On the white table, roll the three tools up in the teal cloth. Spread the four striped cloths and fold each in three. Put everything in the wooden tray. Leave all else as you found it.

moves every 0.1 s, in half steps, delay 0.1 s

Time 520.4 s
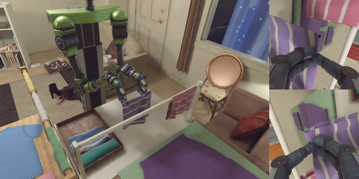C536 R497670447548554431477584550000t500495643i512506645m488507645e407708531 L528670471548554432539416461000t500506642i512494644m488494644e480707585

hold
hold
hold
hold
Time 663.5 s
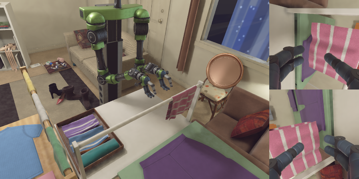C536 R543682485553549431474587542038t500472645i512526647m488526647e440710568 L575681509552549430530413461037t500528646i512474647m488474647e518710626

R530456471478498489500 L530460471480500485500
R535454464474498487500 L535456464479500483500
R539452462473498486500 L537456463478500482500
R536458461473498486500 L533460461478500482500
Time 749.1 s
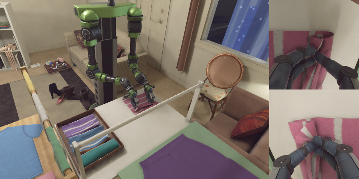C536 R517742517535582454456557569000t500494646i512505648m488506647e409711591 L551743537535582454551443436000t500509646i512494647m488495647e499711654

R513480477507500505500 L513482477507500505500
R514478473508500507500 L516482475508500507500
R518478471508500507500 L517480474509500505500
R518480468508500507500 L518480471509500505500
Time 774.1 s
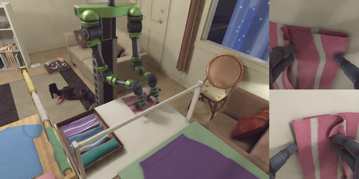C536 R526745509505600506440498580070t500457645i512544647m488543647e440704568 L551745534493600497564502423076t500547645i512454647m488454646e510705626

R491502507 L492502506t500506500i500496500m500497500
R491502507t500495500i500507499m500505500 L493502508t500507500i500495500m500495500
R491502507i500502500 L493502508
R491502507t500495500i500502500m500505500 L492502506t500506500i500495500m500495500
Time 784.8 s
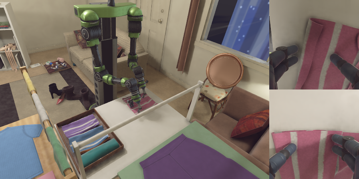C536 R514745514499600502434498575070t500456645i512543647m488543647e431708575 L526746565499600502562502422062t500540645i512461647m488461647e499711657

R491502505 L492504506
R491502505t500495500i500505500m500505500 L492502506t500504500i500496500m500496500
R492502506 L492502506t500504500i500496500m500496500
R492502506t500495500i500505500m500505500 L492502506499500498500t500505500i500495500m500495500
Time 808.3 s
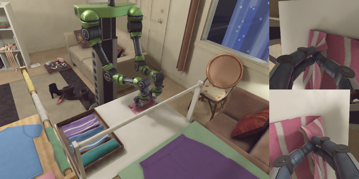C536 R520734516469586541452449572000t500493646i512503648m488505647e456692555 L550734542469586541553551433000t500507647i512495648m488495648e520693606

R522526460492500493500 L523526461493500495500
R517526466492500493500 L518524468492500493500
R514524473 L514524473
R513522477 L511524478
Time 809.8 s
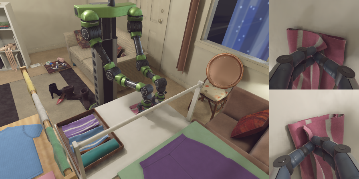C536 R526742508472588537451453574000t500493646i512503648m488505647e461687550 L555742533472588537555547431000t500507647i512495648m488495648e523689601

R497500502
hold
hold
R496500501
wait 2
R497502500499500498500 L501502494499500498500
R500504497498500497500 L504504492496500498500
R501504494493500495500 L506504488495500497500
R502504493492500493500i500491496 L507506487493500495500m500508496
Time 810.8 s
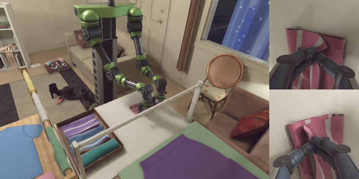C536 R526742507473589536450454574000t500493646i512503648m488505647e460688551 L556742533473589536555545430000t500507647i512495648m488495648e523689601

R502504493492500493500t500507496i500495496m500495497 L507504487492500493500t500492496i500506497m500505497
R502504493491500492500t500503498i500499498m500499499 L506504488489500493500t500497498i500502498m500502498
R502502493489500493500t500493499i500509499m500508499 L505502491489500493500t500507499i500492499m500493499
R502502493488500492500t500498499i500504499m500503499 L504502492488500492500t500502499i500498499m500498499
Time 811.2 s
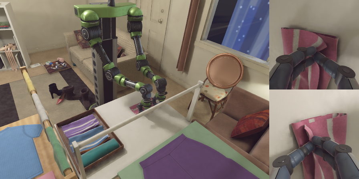C536 R527742506476592532449460576000t500493646i512505647m488506647e459689552 L557743531475591532556541428000t500507646i512494648m488494647e522690602

R504502492487500490500t500490500i500512500m500510500 L504502492487500490500t500510499i500490499m500490499
R504502489486500488500t500496500i500505500m500504500 L504502489484500487500t500504500i500496500m500496500
R508502484482500486500t500492500i500509500m500508500 L506502488482500486500t500509500i500491500m500491500
R512502480479500483500t500496500i500503500m500504500 L509502485479500483500t500504500i500495500m500495500
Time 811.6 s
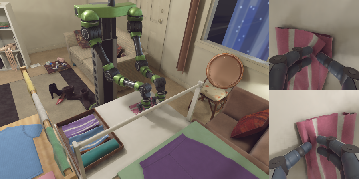C536 R528742505481595525447468579011t500485645i512514647m488513646e456692554 L558743529481595525558532425010t500515645i512487647m488487646e521692605

R516502475476500483500t500494500i500506500m500507500 L511502481478500482500t500506500i500493500m500493500
R519502472478500482500m500504500 L515502478478500482500i500496500
R521502468479500483500t500496500i500505500m500505500 L518500471479500483500t500504500i500496500m500496500
R523500464480500485500t500496500i500504500m500504500 L522500467480500485500t500504500i500496500m500496500
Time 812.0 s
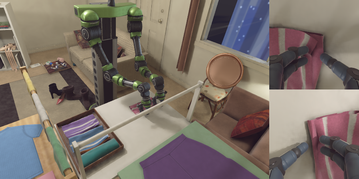C536 R531743500490599513445483582024t500479645i512520647m488520646e454694556 L561743526490599514561517422024t500521645i512480647m488480646e519695608

R521500468482500486500i500503500 L521500468482500486500
R516496472483500488500t500496500i500504500m500504500 L519498472483500488500t500504500i500496500m500496500
R512482480487500490500 L512484480487500490500
R507468487491500492500t500497500i500503500m500503500 L509468485491500492500t500503500i500497500m500497500
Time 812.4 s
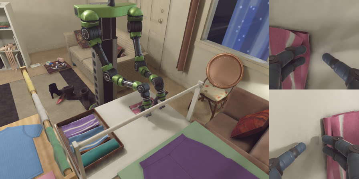C536 R535743496496600505444494583031t500475645i512523647m488523646e454694557 L564743521496600505562506421031t500525645i512477647m488477646e518696609

R502462493493500495500 L503462490493500495500
R498464497t500498500i500502500m500502500 L499464496t500502500i500497500m500498500
R491472505m500502500 L491472505i500498500
R484480515t500498500i500502500m500502500 L486478514t500502500i500498500m500498500
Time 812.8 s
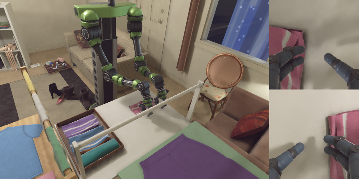C536 R536737494500600500444500583038t500472646i512527647m488526646e454695557 L566737519500600500562500421038t500528645i512473647m488473646e518696609

R474486526500498500500i500502500m500502500 L477484526
R467488536t500498500i500503500m500502500 L471488534t500502500i500498500m500497500
R458488546t500498500i500502500m500502500 L461488544m500498500
R449490558t500498500i500502500m500502500 L453490553t500502500i500498500m500498500
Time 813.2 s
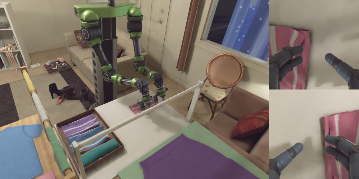C536 R533734498500600500443500582042t500470646i512529647m488529646e450698561 L563734523500600500562500421042t500530645i512471647m488471646e516699613

R439492568t500498500m500502500 L446492564i500498500
R434494578t500498500i500502500m500502500 L439494574t500502500i500497500m500498500
R424496588500498500500m500502500 L431496583t500502500i500498500
R421498593t500498500i500502500m500502500 L427498588t500502500i500498500m500498500
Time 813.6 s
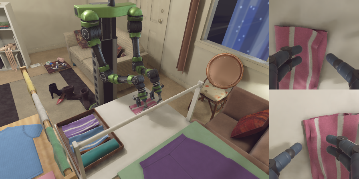C536 R524732509500600499443501582046t500468646i512531647m488531647e440704569 L554732534500600500562500421046t500532645i512469647m488469646e510704623

R426500587 L432500582
R439502571 L444500568
R458502544 L462500543
hold
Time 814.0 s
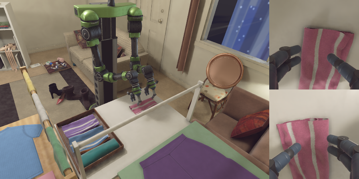C536 R513731522501600499442501582049t500466645i512532647m488532646e429709578 L544732546500600499562499421048t500533645i512468647m488468646e505708635

hold
hold
R497502500
hold
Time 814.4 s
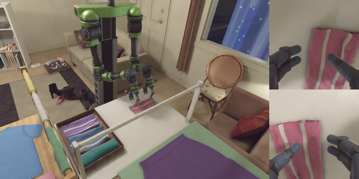C536 R511732524500600499442501582049t500466645i512532647m488532646e428709579 L543732548500600500562500421048t500533645i512468647m488468646e505708635

R497508500 L497508500
R498518501503500500500 L500518500
R497532502505500503500 L501530502504500502500
R498544504507500505500 L501542502505500503500
R498548504507500505500 L501548502505500503500
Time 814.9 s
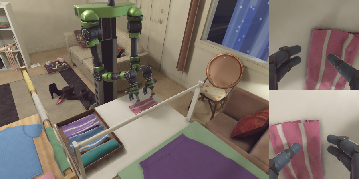C536 R511734524499600501442499582049t500466645i512532647m488532646e428709579 L543734548499600501562501421048t500533645i512468647m488468646e505709636

R497546502505500503500 L500546500505500503500
R497540502504500502500 L500540500
R496536501 L497534500
R497530500 L497530500
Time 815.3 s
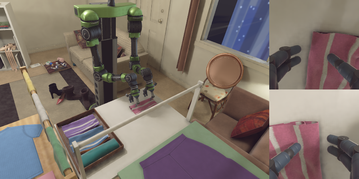C536 R511741525497600504443495582049t500466645i512532647m488532646e428709579 L543741548498600504562504421048t500533645i512468647m488468646e505709636

R497528500 L497526500
R497520500 L497520500
R496514501 L497514500
R491510505 L494508505
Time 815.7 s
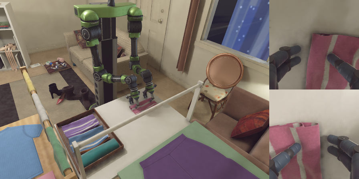C536 R511745525497600504443495582049t500466645i512532647m488532646e427709579 L543745548497600504562504421048t500533645i512468647m488468646e505709637

R486506511 L487506513
R481504521 L480504523
R476504527 L475504530
R471504534t500501500 L470504536
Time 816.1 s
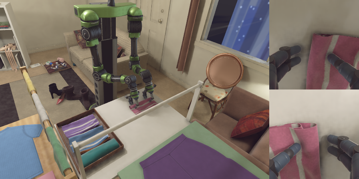C536 R510746527497600504442496582050t500466645i512532647m488532646e424710581 L542746550498600503562504421049t500534645i512468647m488468646e504710640

R467504539 L465504540
R464504541 L464504544
R462504545 L462504548
R462504545 L460504550
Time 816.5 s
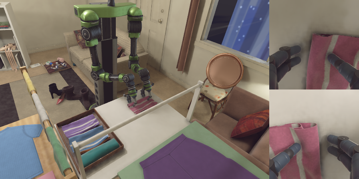C536 R505746533498600503443496582050t500466645i512532647m488532646e418711585 L537746557498600503562504421049t500534645i512468647m488468646e501711648

R460504547 L459504551
R460504547t500501500 L459504551
R462504545 L460504550
R462504545 L460504550t500499500
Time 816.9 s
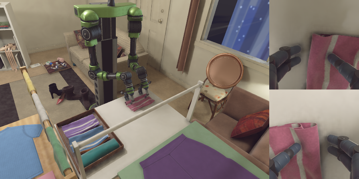C536 R499746541498600503443496582049t500466645i512532647m488532646e411711590 L531746565498600503562504421049t500534645i512468647m488468646e499711656

R460504547t500501500 L460504550
R459504548 L457504549
R459504548 L459504548
R462504545t500501500 L460504547
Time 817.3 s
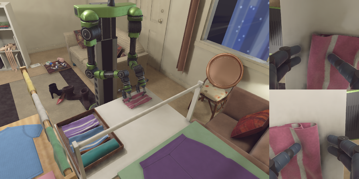C536 R493746549498600503443496582049t500466645i512532647m488532646e403711593 L525746573498600503562504421049t500534645i512468647m488468646e498711665

R464504541 L465504543
R469504535498500497500t500502500 L470506536496500498500
R474508528488500492500 L474508531488500492500
R479510522480500485500t500501500i500499500m500499500 L477510523480500485500i500501500
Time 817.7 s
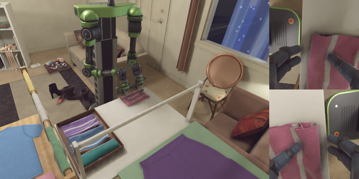C536 R488746556498600503443497582048t500467645i512532647m488532646e395709596 L520746579499600502562502421049t500534645i512468647m488468646e497710674

R481514518475500481500 L481514521477500480500t500498500
R484516512473500478500 L482516516474500480500
R486516511471498477500 L484516512473500478500
R489516509470498478500 L486516511471500480500
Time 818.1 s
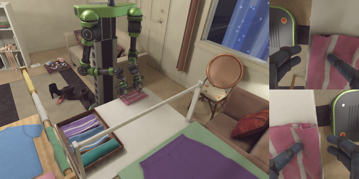C536 R486747558508599489444514581047t500467645i512532647m488532646e383706596 L518747582509599489561485422048t500533645i512468647m488468646e500707686

R491516507470498478500 L487516510470502478500
R492514503473500478500t500503500i500498500m500498500 L491514507473502478500t500497500i500502500m500502500
R494510502478500482500t500509498i500493499m500493499 L491510505476502483500t500490498i500508499m500507499
R496508498480500485500t500501500i500499500m500499500 L493508501480500485500t500499500i500501500m500501500
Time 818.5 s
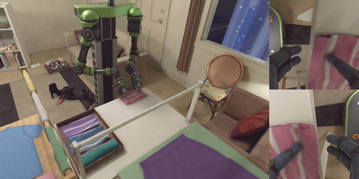C536 R485749560520594473446533577045t500468645i512531647m488531646e373703592 L517749584521594473558466426045t500532645i512469647m488469646e506703694

R496506498483500488500t500507499i500494499m500494499 L494506499483500488500t500493499i500506499m500506499
R498506497484500487500t500502501i500497501m500498501 L494506499486500488500t500499501i500502500m500502501
R498506497486500488500t500504499i500496499m500497499 L496504501486500488500t500496500i500503500m500503500
R498506497486500488500t500510497i500492498m500492498 L496504501486500488500t500491498i500508499m500507499
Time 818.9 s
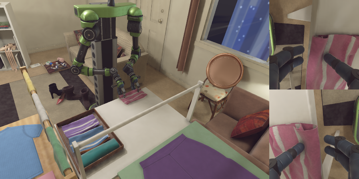C536 R485749560527590465449544574035t500474645i512525647m488526646e370702589 L517749584527589464556455430035t500526645i512475646m488474646e510702696

R498506497486500488500t500501500i500498500m500499500 L497504500486500488500t500499500i500501500m500501500
R498504497486500488500t500505500i500496500m500496500 L496504498486500488500t500495499i500504499m500505499
R498504497484500490500t500499502i500500501m500500501 L496504498486500488500t500500501i500501501m500501501
R498504497484500490500t500502501i500497501m500497501 L496504501486500488500t500498501i500503501m500503501
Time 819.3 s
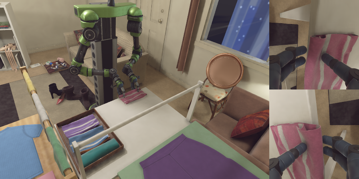C536 R485749560532585458452553570025t500479644i512521646m488522646e369701586 L517749584533584457553446434026t500521644i512479646m488478646e513701697

R497504500484500490500t500502501m500497501 L496504501484500487500t500498501i500503501m500503501
R494504499486500488500t500504500i500496500m500496500 L494504502483500488500t500496500i500505500m500505500
R494504502484500487500t500504500i500496500m500495500 L491502505483500488500t500498500i500501500m500502500
R494502502486500488500t500506498i500495498m500496499 L491500505484500490500t500494498i500505498m500505498
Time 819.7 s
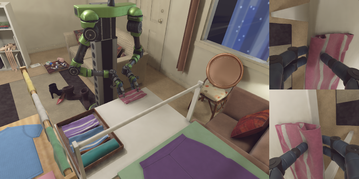C536 R485749560537579451455562565020t500481645i512518647m488518646e368700582 L517750584538578450549437439020t500519645i512482647m488482647e517700697

R495502504487498490500t500513495i500489496m500490497 L491500505488500492500t500497500i500503500m500503500
Rt500520491i500484494m500485494 L494500502492500493500t500495499i500504499m500504499
R497502500495500497500m500487495 Lt500489495i500509497m500509497
Ri500490497 Lt500481491i500515494m500515494
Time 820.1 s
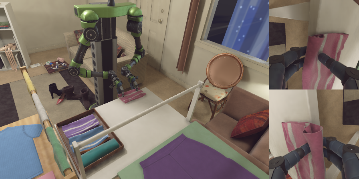C536 R484749561541573446458568560000t500492642i512508643m488509644e369700579 L516749585541573446546432443011t500514644i512486646m488486646e520700696

R498504497t500508497i500494498m500494498 Lt500485493
Rt500506498i500496499m500496499 Lt500491497i500508498m500508498
Rt500504500i500498500m500498500 Lt500496499i500504499m500504499
Rt500501500i500499500m500499500 Lt500500501i500501500m500501500
Rt500501500i500499500m500499500 Lt500503502i500499501m500498501
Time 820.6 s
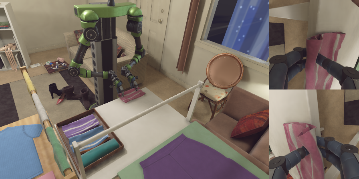C536 R484749561541573445459569560000t500492642i512508645m488510645e369700579 L516749585542572445545431443000t500508642i512492644m488492644e520700696

Rt500499501i500500501m500500501 Lt500502502
Rt500498502i500501501m500501501 Lm500499501
hold
Lt500501500
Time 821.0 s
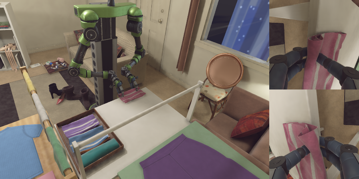C536 R484749561541573445459569560003t500490644i512509646m488511646e369700579 L516749585542572445545431443003t500510644i512490645m488490645e520700696

Lt500501501i500500501m500499501
Rt500499501i500501501 Lt500502501i500499501
Rt500502500i500499500m500499500 L496502498t500499500i500501500m500501500
R498498497t500509497i500494498m500493498 L496496501499500498500t500497499i500503499m500503499
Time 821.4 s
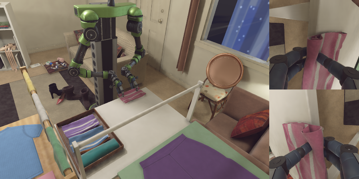C536 R484749561541573445459568560005t500489645i512509646m488511646e369700579 L516749585542573445545431443006t500512644i512489646m488489646e520700696

R498494497499500498500t500516492i500487494m500488495 L496494501
Rt500518490i500486493m500486493 L496494501t500497499
Rt500517491m500487494 Li500502499
Rt500515492i500488495m500489495 Lt500498500
